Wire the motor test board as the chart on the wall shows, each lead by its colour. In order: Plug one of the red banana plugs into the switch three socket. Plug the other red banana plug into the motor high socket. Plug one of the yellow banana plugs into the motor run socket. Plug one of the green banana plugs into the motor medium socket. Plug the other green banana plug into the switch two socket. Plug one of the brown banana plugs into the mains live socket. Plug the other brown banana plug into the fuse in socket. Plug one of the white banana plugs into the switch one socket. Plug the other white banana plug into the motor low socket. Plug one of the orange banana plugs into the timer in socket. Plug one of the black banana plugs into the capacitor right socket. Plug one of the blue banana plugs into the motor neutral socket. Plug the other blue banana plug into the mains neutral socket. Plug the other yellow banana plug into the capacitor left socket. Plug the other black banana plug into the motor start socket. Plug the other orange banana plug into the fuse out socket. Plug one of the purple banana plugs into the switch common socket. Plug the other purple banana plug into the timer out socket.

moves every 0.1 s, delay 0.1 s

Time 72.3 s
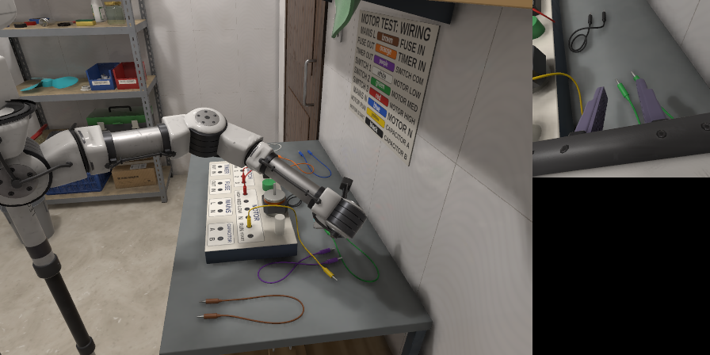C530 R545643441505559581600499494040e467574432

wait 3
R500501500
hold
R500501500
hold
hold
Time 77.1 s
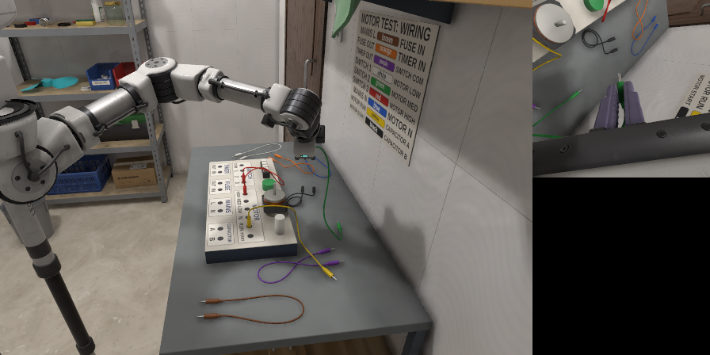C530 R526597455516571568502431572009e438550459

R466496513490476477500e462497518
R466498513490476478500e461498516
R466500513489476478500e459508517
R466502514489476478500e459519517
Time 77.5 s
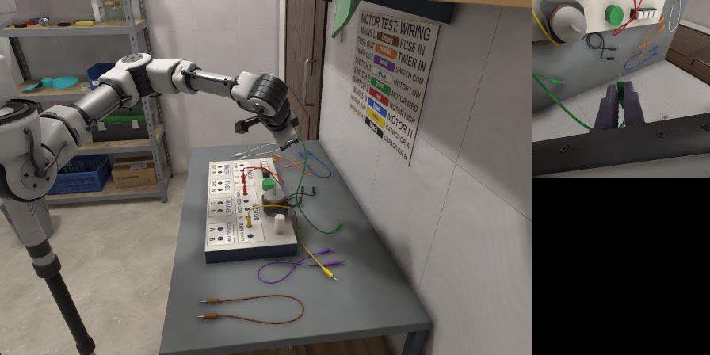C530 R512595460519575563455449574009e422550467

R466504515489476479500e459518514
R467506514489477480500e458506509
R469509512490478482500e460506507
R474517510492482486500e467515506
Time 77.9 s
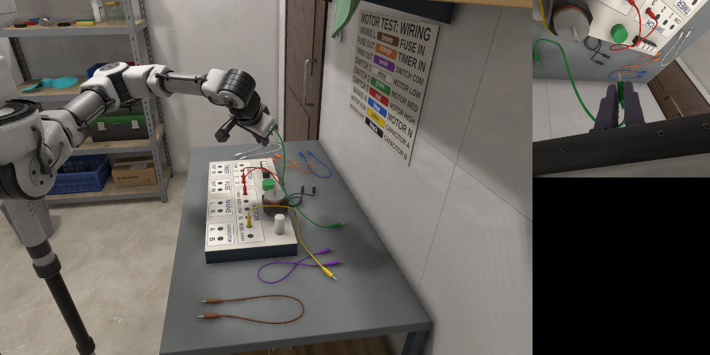C530 R497596466522579558420481557009e404555473

R480527509494487490500e474524505
R486537507496493494500e480524503
R490543505498497497500
R493547503
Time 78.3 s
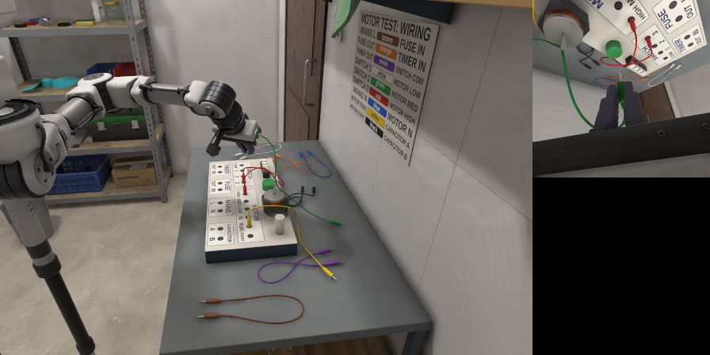C530 R488607470524580555409499541009e392564475

R494549503
R495546502e496521499
R496541502e496517499
R497532502e497521498
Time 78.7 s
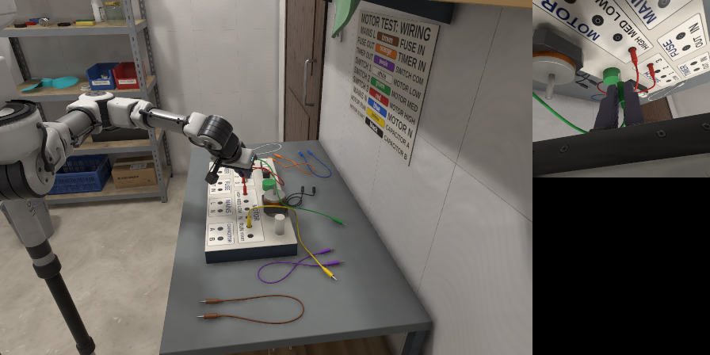C530 R486627471524580554408500540009e389575475

R498524501e497521498
R498514500
R499507500
R500503500
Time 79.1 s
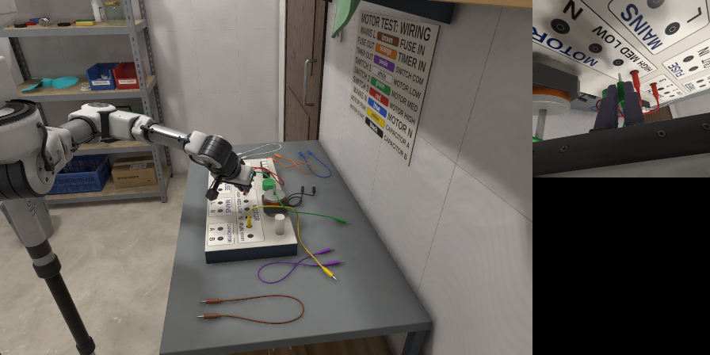C530 R485638472524580554409500540009e388582475

hold
hold
hold
hold
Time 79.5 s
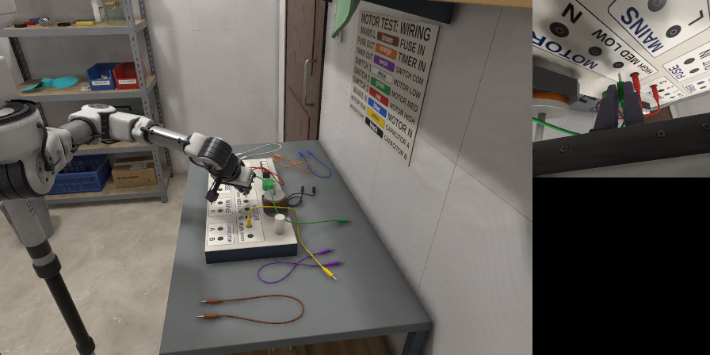C530 R485639472524580554409500541009e388582475

hold
hold
hold
R500503500
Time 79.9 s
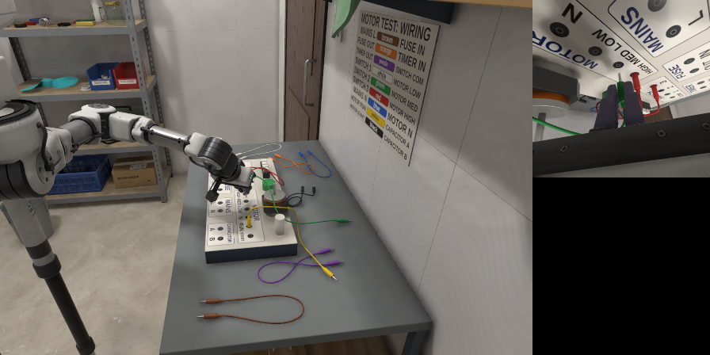C530 R485639472524580554409500541009e388582475

R499507500501500501500
R499509500
R500508500
R500508500
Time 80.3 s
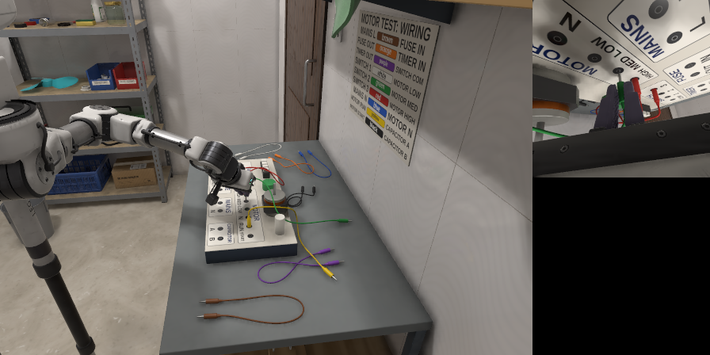C530 R484641472524580555409499541009e388583474

R500509500
R500511500
R500513501
R500513501
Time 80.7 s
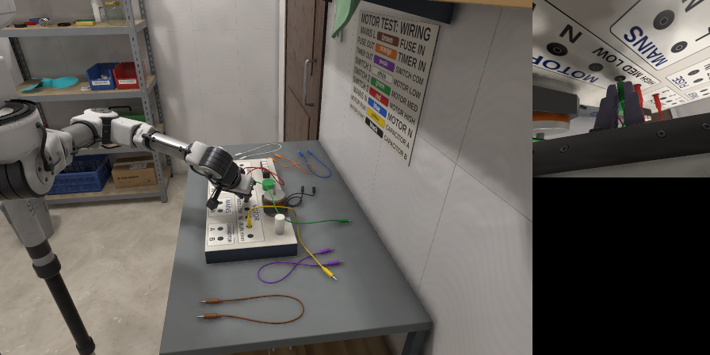C530 R484645471524580555409499541009e388585474

R500514501e502504499
Re500501500
hold
R500510501
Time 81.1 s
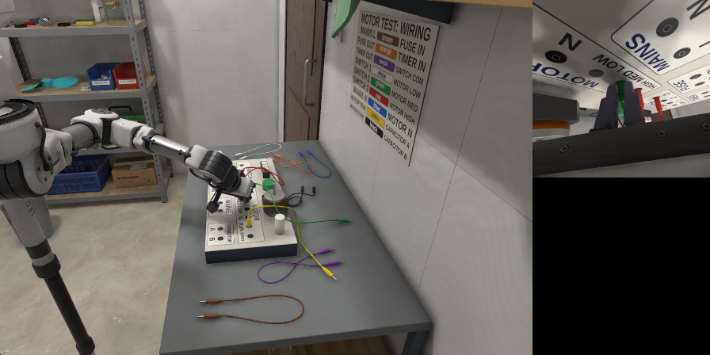C530 R484646471525579556409500541009e388586474

hold
hold
hold
R500509501
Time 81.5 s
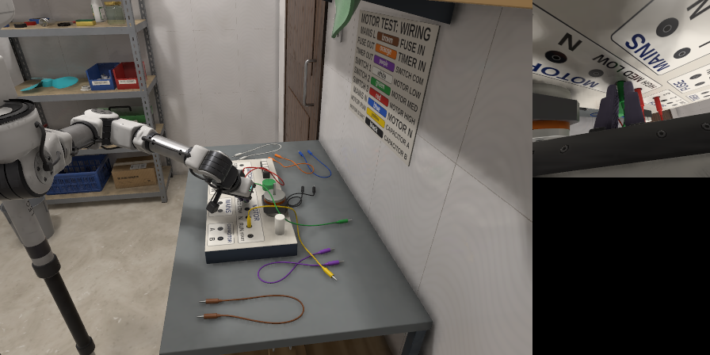C530 R484646471525579556409500541009e388586474

R500505501
R500502501
R500500501
R500498501
hold
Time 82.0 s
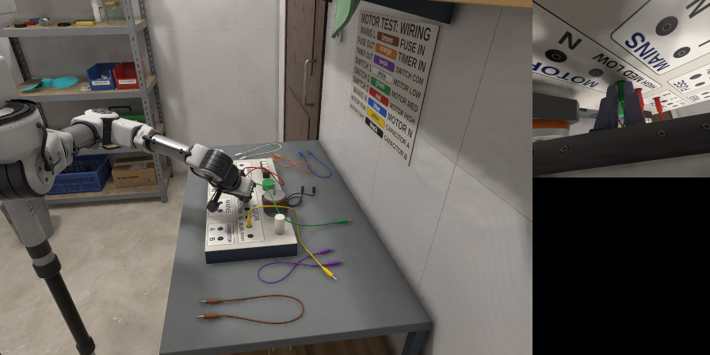C530 R484646471524580555409499541009e388586474

hold
R500498500500499500511
hold
hold
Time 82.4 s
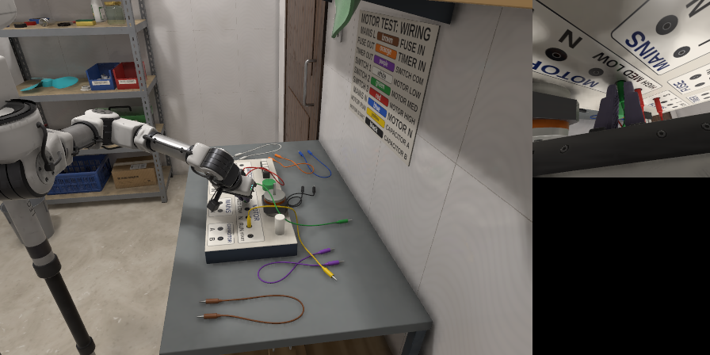C530 R484646471523581554408499540009e388586474

hold
hold
R500501500
R499499498
R498494495
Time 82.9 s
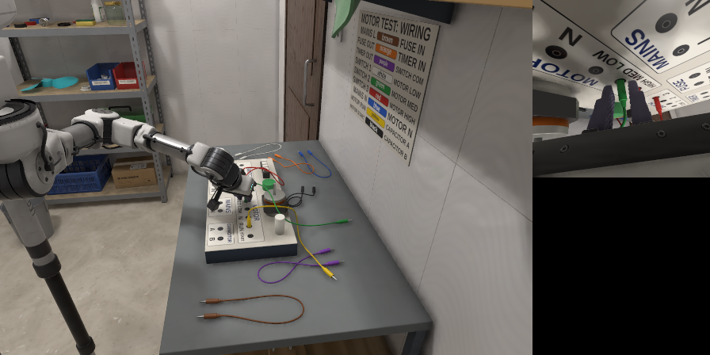C530 R484645471523580555408499540020e389586474

R496486491
R494477485e499490502
R491469479500501500500e500484502
R490464474e503482502
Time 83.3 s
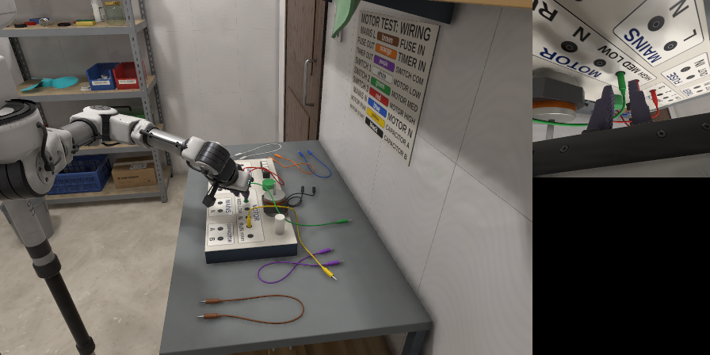C530 R482638466523580555408499540020e388584474

R492464475501504502500
R497468479502508504500
R504475485504514507520
R511482491506521510500
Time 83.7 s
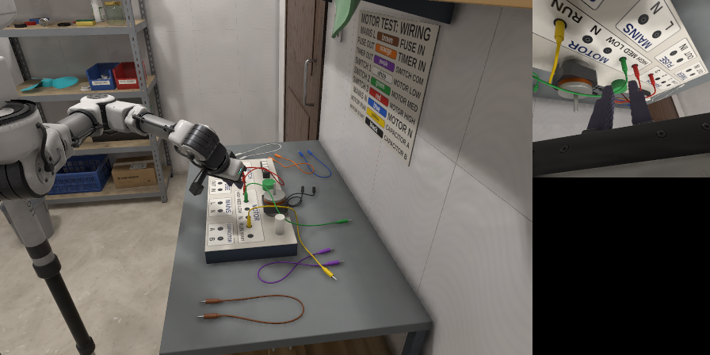C530 R480623457525580554412495548020e390576475

R517488496508526512500e509473500
R521493500510529514500e511472499
R525496502511530514500e513476498
R528498501511530514500e516479497
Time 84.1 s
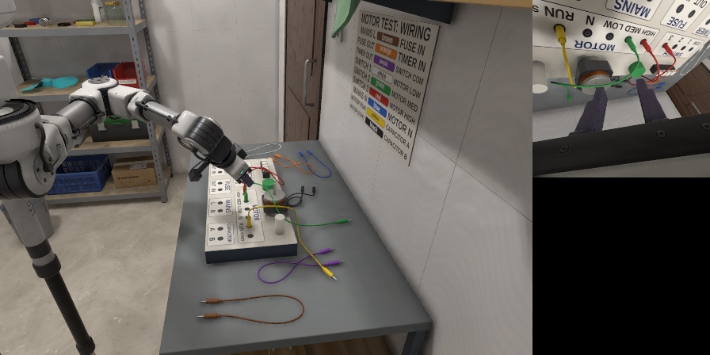C530 R487619455532578554440473575040e394565475

R530499501511530513500e517480496
R532500501512530513500
R533500502513529513500
R533501502513529513500
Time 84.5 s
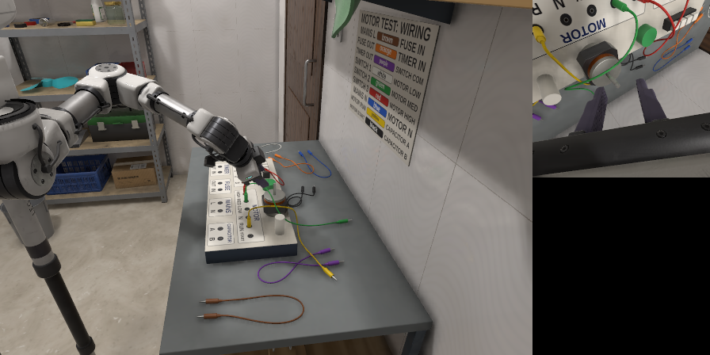C530 R500619456540576551484451586040e401557474

R533500501514529513500e520483493
R532500501515529513500e520481492
R533500501516529512500e521484491
R533500501516529512500e521487491
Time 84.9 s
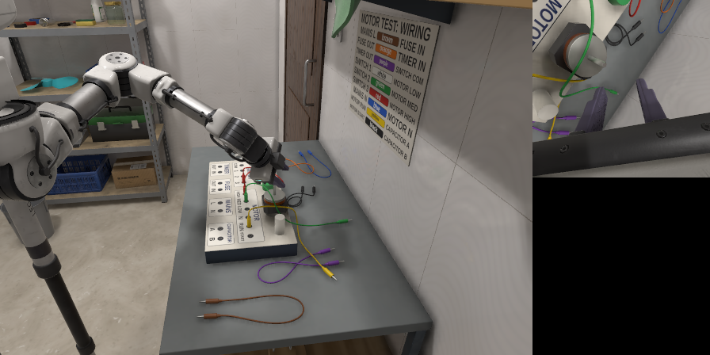C530 R514619457546574549530435570040e411550470

R534500501517528512500e522487490
R534499501517528511500
R533500500518528511500e519500493
R532501500519527511500e518507495
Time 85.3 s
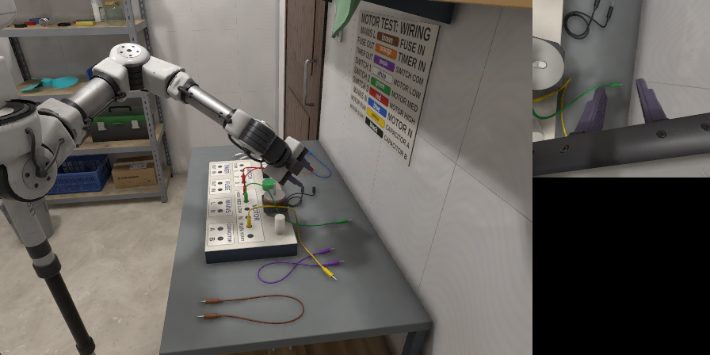C530 R529619457554571545564430533040e420544466

R531504500519527511500
R528508500520527511500
R522513500520526510500
R517519499521526510500
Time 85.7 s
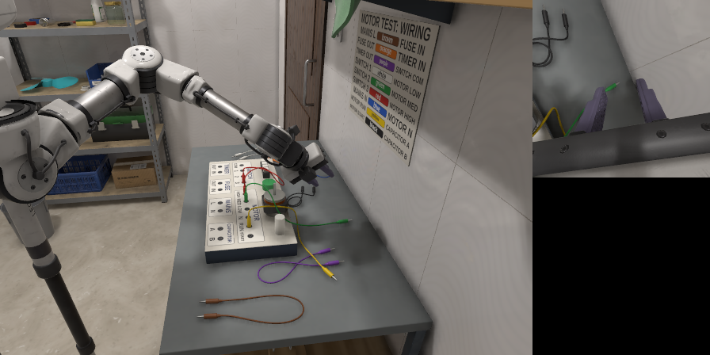C530 R542622457560567543578440484040e428545463

R514523499521526510500e513509496
R513526499522526509500e511516499
R512527500522525509500e511514498
R512527499523524509500e514509494
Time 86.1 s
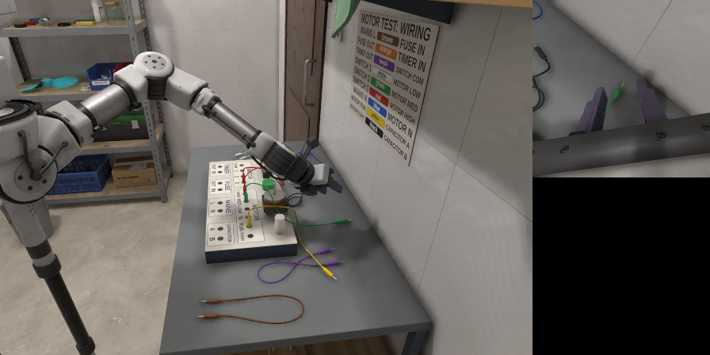C530 R548632457567564539570463439040e434549461

R511524498522522507500
R509522498519520506500e510514497
R507517499515515505500e504516501
R505511500510510504500e502511501
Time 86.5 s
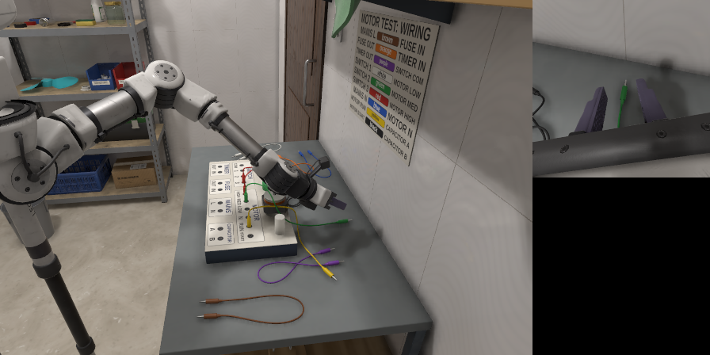C530 R552642456572560535549493413040e440553458

R503505500505505502500e501504500
Re502501499
R500501500
R500500500500500500500
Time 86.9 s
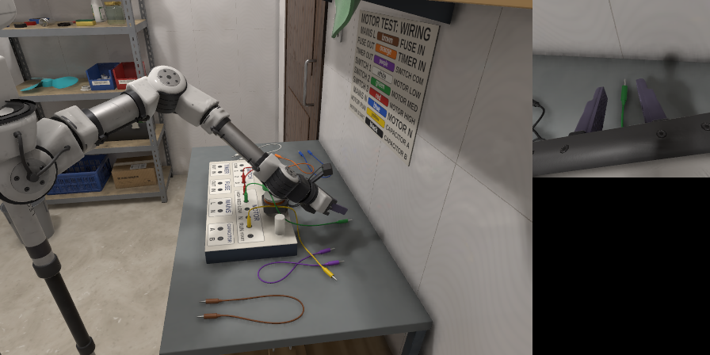C530 R553644456573559534543500410040e441556458

hold
R501503501500500500484
R503510503
R506518506
R509524508
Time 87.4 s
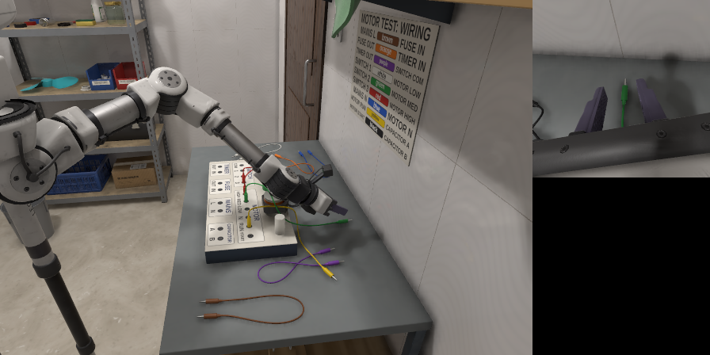C530 R554646457573559534543500410040e441558458

R509525507
R506521504
R503515503
R501509501
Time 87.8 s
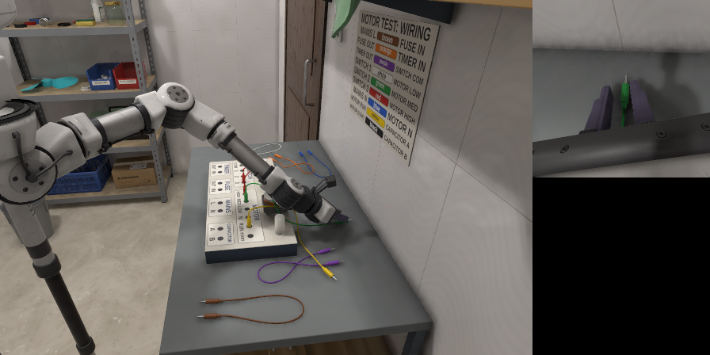C530 R557656459573559534543500410024e444567457

R500505500
hold
hold
R500500500500500500476
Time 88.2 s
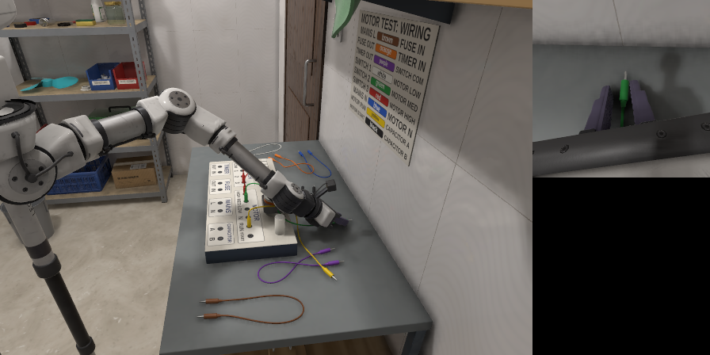C530 R557659460573559534543500410024e445569457

hold
hold
hold
hold
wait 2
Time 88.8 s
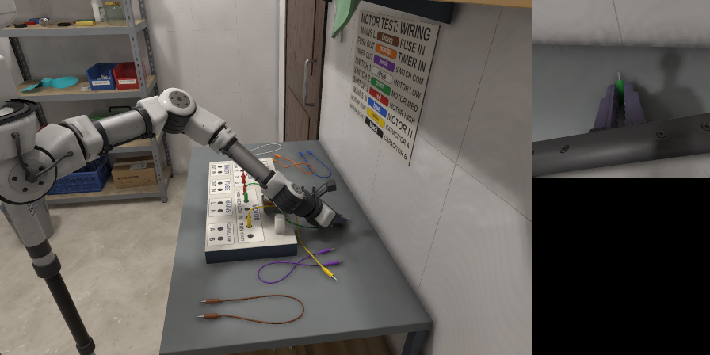C530 R557659460573559534543500410010e445569457

hold
R500496500
R500492500
R500484500
R500477500
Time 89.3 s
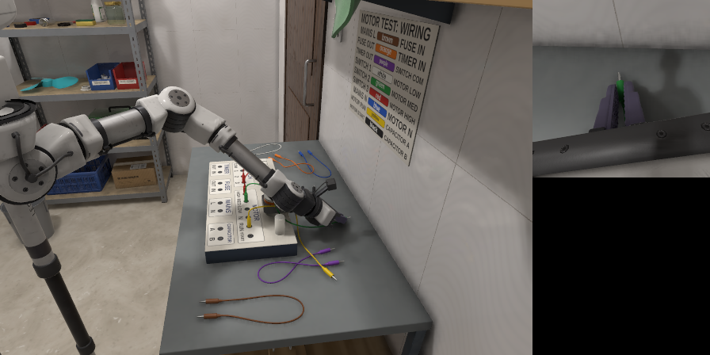C530 R557657460573559534543500410010e444568457

R499468501496499499500
R497460502491496498500
R494452504484493497500
R492447506478490496500e476467508
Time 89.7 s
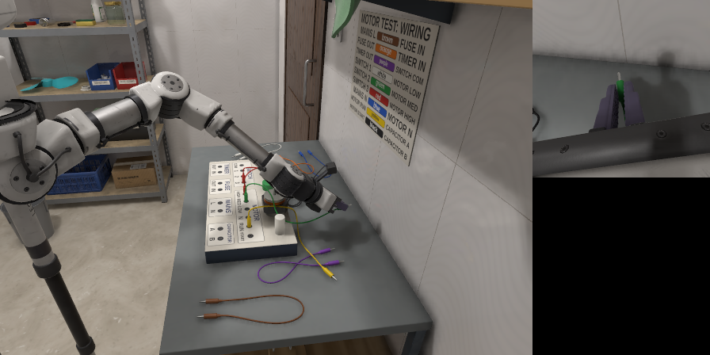C530 R557644460573560533545494411010e441558458

R490443508474488496500e470471510
R489441508471486496500e467478511
R488441509469484497500e465489513
R485445510468484498500
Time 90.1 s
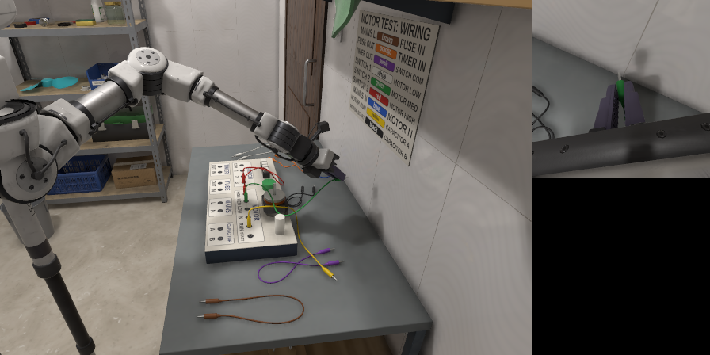C530 R553620463571566523559461429010e429545463

R479453515469484499500
R472463520470483500500
R463475525470482502500
R456485530470482503500e461509512
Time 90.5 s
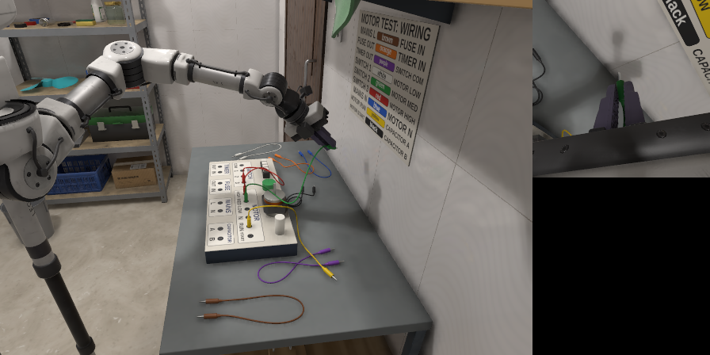C530 R544600469568572509571437469010e415543467

R452492534470481504500e460510510
R449496535471481505500e461511508
R448499535471481507500e465512506
R448501535471480508500e469511504
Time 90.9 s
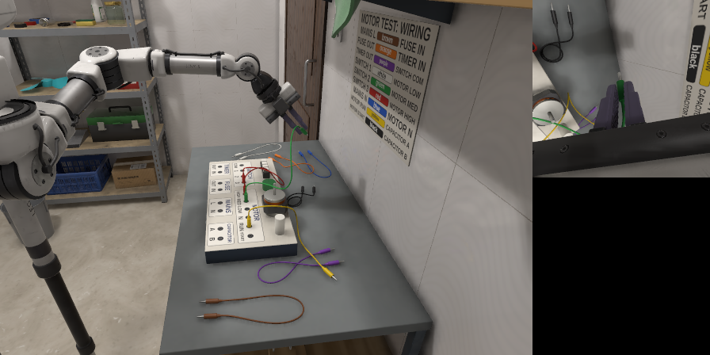C530 R525595482564577495576438518010e398547472

R448504535472480509500e473509502
R448505534473480510500e477508501
R449507533474480511500e482505500
R452509532476481511500
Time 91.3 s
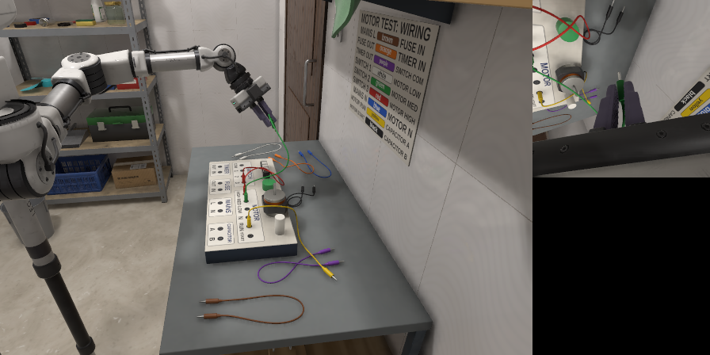C530 R503595497558580481570464561010e386550473

R459517527481485510500
R468526521486489508500
R479536514492493505500e496516503
R487544509496496503500e497519503
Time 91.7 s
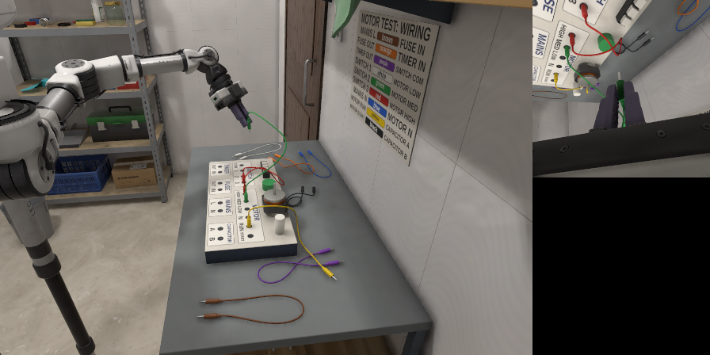C530 R485602508552580470557494582010e381555474

R492548506e498523503
R494550505e498525502
R495547504e498525501
R496542503e500523501
